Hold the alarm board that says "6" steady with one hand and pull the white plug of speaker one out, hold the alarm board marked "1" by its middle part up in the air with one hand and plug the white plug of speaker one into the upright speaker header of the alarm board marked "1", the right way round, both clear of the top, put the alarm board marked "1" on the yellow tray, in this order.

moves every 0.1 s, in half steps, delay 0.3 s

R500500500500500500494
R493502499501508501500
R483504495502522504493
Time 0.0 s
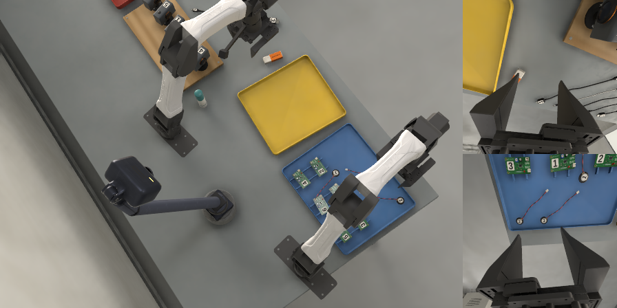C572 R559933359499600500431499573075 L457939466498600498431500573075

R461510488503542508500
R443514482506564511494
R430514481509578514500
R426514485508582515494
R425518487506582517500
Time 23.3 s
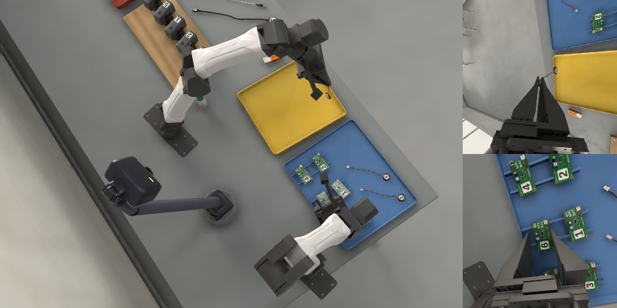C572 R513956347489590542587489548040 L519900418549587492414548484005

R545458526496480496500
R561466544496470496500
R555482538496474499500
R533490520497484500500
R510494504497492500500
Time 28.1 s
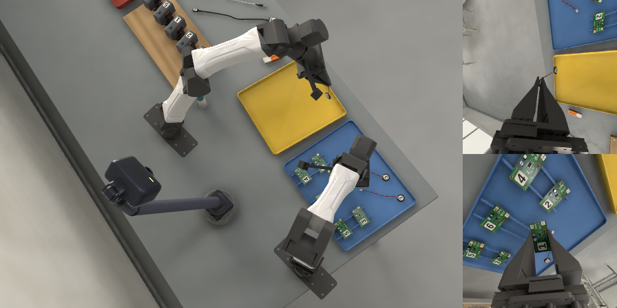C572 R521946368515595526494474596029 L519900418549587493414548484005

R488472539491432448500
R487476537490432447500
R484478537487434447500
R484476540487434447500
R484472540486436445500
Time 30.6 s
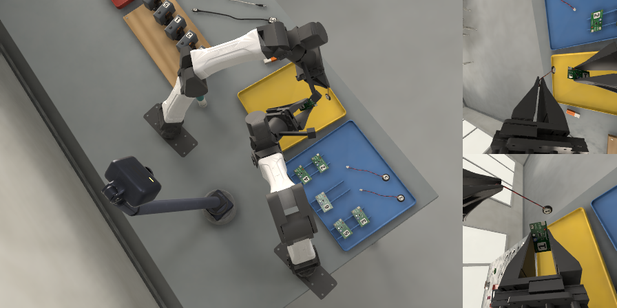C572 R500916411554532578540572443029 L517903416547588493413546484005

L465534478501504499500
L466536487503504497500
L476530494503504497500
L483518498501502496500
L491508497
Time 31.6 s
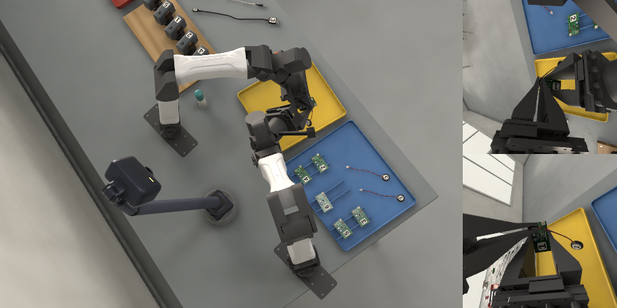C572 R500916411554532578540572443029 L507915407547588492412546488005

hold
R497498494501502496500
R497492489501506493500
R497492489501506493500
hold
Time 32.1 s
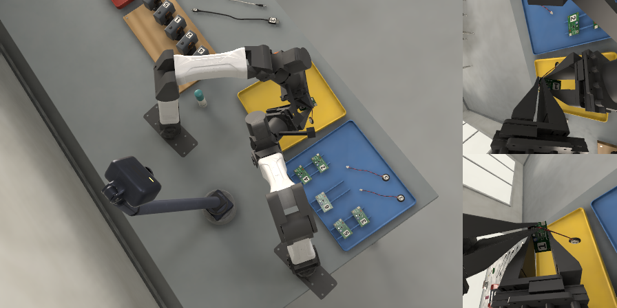C572 R500916411554532578540572443029 L507915407547588492412546488005

hold
hold
hold
hold
hold
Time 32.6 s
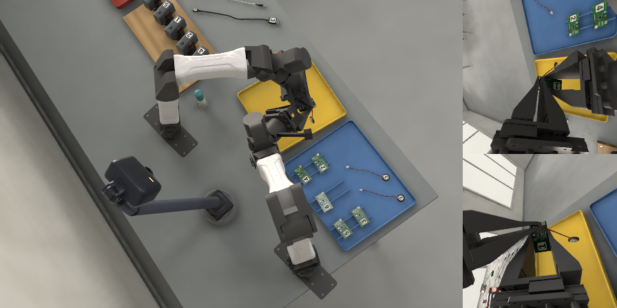C572 R499915409557530577541571442029 L507915407547588493412546488005

hold
R498496496501502496500
R498494493501504496500
R500494494501504496500
L499498501
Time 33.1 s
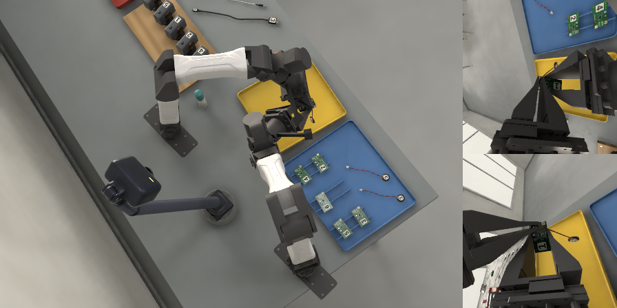C572 R499915409557530577541571442029 L507915407547588492412546488005

R501490496504504498500 L499502510504500501500
R503484494507506498500 L499510516507498501500
R504482493508506497500 L499514521510498501500
R503480491508506497500 L496518524510498501500
L496518524
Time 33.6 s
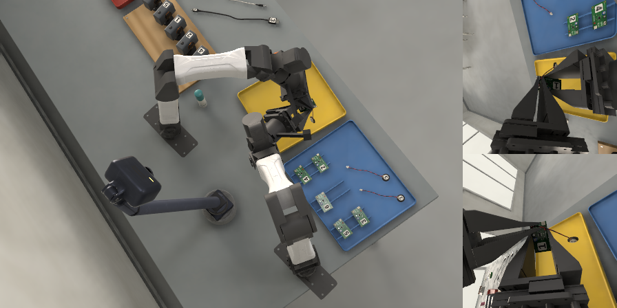C572 R500914408559529576541570442029 L507915408547588493412546489005

L496518524509496503500
R504480493
hold
hold
hold
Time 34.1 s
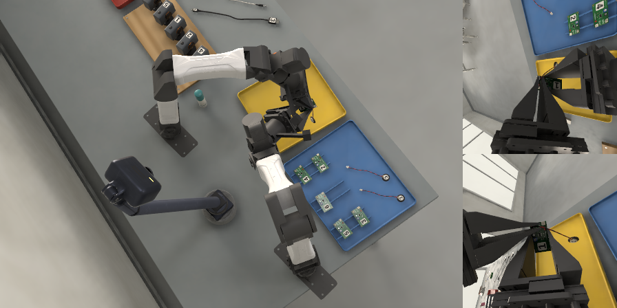C572 R500914408559528576541570442029 L507915408549587493413549492005

hold
hold
R510486487506510497500 L497514535510490504500
R514490483504512496500 L497512544513488504500
R514490480504512496500 L497514550516486504500
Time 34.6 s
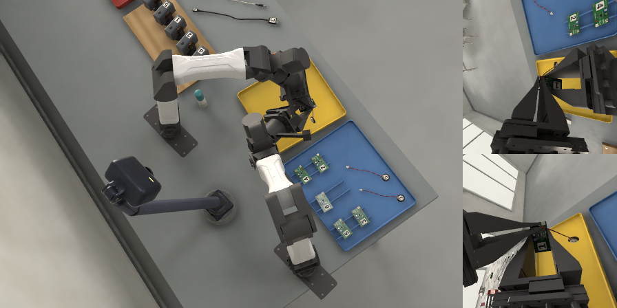C572 R500914408559528576541570442029 L507915408549587493413549492005

R515486478505514494500 L497516555517486505500
R513476477508514494500 L497524561519484507500
R512464476513516495500 L496530568521482509500
R516462477 L496532571
R516464477514516494500
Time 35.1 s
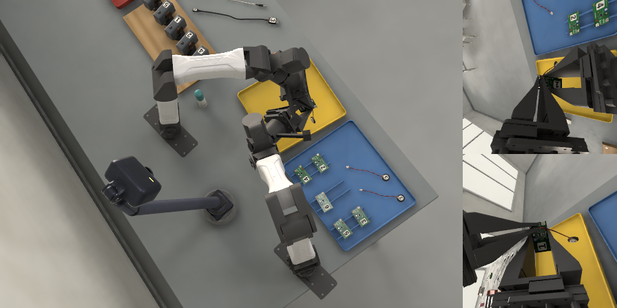C572 R500914408560529575540570441029 L507915408549587494413549492005

hold
hold
R516462477
hold
hold
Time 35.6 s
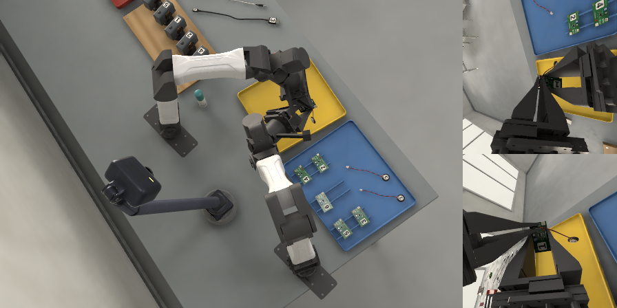C572 R500914408560528575541570441029 L507915408549587494413549492005

R509458481517514497500 L496536560517482511500
R507450484520514499500 L497542555516484512500
R511436477525518499500 L495556581524478515500
R515422467531526496500 L493570609533470520500
R519410457534530496500 L490580630540464524500
R523400450540534496500 L486586646546460527500
R523398450540534496500 L483590652547460528500
R523400453540532496500 L483586646543462527500
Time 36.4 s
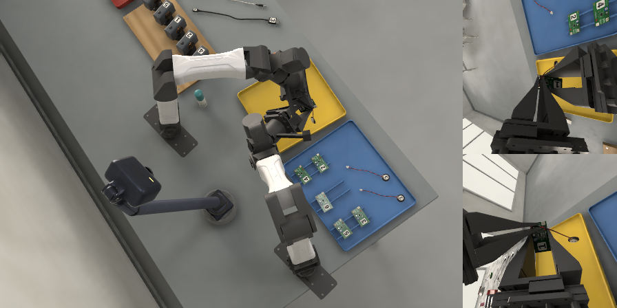C572 R500914408560528575541570442029 L507916409549587494413549491005

R515424467531522496500 L490566609532470522500
R508450483521512498500 L495546567517482514500
R503476491513506501500 L497524530507492507500
R499498501504500504500 L499502499497502500500
R497508503499496504500 L500490483493506499500
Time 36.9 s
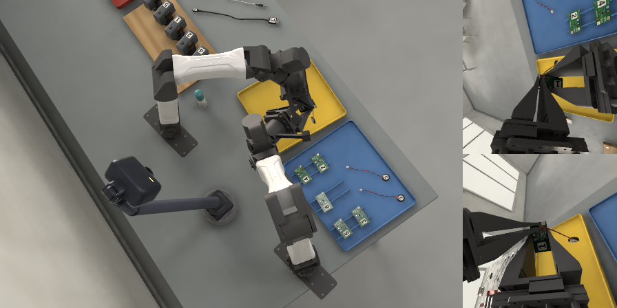C572 R500914407561528574541569441029 L507916409549587495413549492005

R495518506493494504500 L499484475491508497500
R494520503 L501482473
R496522502
L502482477491506495500
hold
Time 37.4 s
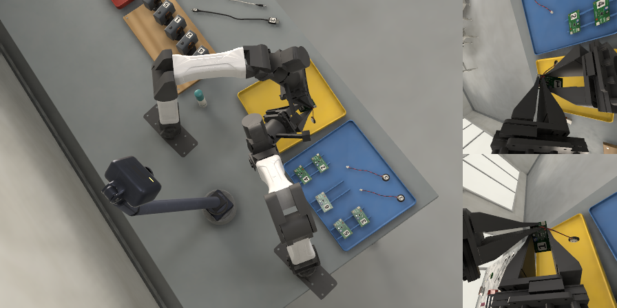C572 R500914408559527576541570442029 L507915408549587492413549492005

hold
hold
hold
hold
R500510500494498500500 L503490491497502497500
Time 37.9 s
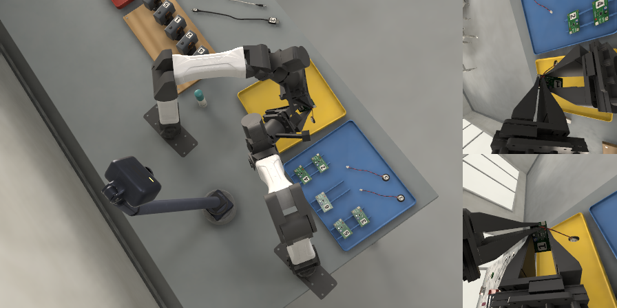C572 R499914408559527576541571443029 L506915408549587492413548492005

R503498497497500500500 L504498504500500500510
R506498497500502500500 L504500504501498499508
hold
L503500503
hold
hold
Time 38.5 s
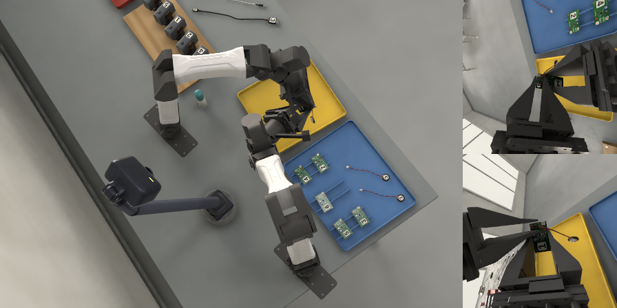C572 R499914408559528576541570442029 L507915408549587493413548492013

hold
hold
L493490502
R501500501499500501500 L486478503
R500520506485496505500 L478458512500496500500
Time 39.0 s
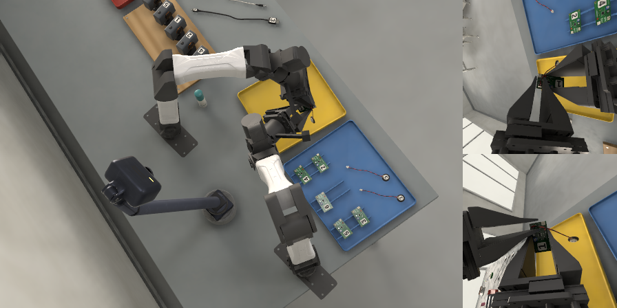C572 R500914408560527576541570442029 L507915408549587493413549492013

R495544514466492509500 L471442531500490497500
R488568527447488516500 L469442565501482493500
R477584539433486522500 L470452593503474491500
R464588543426484523500 L473460610504468490500
R450584547423482523500 L475464611503468491500
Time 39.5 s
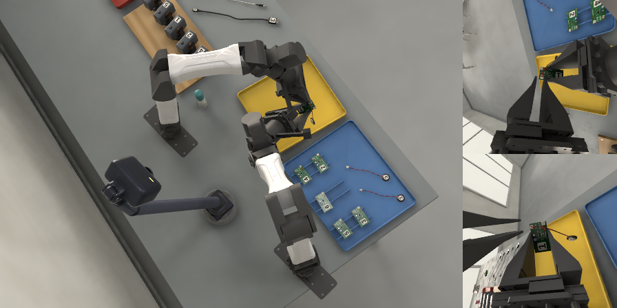C572 R499918409556537574541565436029 L503910411549587494413548489013

R435578546423478526500 L479470590501474493500
R426572537429478526500 L483478561501484493500
R437564523443482520500 L488486533501492496500
R454560511459486514500
R477550501476494505500
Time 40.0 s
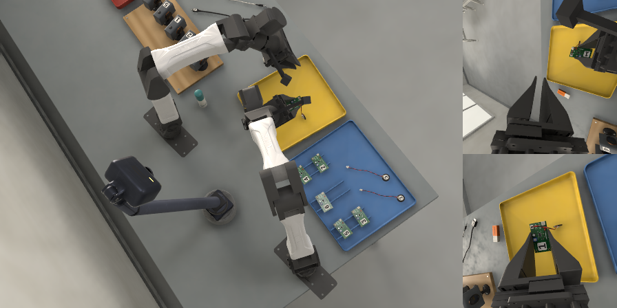C572 R488937421533582546545529416029 L498902434554584508421554471013

R491542497
R504532496
R501524493
R500516492
R503510494497500500500
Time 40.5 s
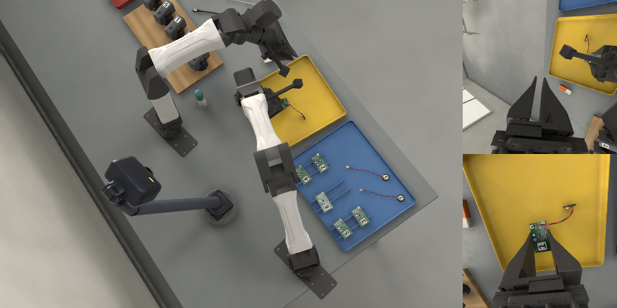C572 R478949425520595524552511415029 L497901439554583510423555468013

R503508497
hold
hold
R501508499
R501512499
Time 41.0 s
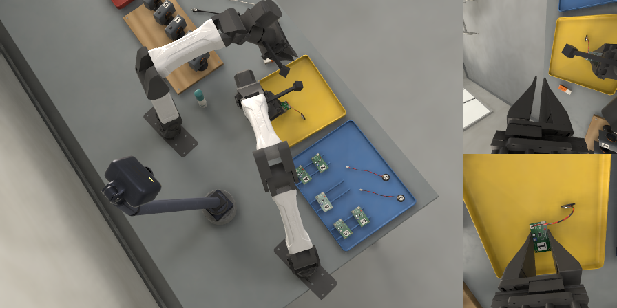C572 R478952425520595523552510415029 L497901439554583510423555468013

R499512499
hold
hold
R500510500
R499512501
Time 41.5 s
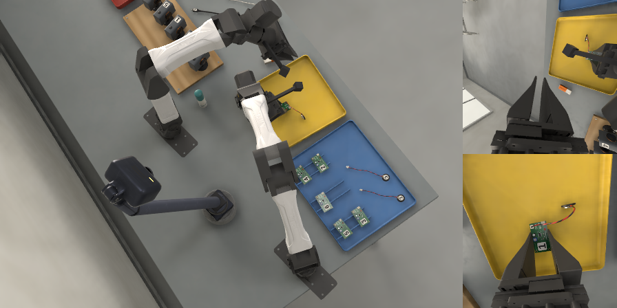C572 R478953424520595523552509415029 L497901439554583510423555468013

hold
hold
hold
R500510500
R500514500
hold
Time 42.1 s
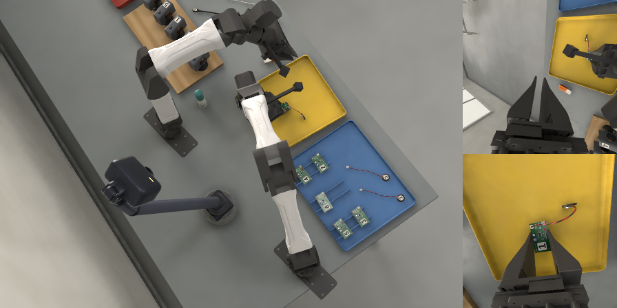C572 R478953425520595523552509415029 L497901439554583510423555468013

hold
hold
R500514497
R499518499
R503518500
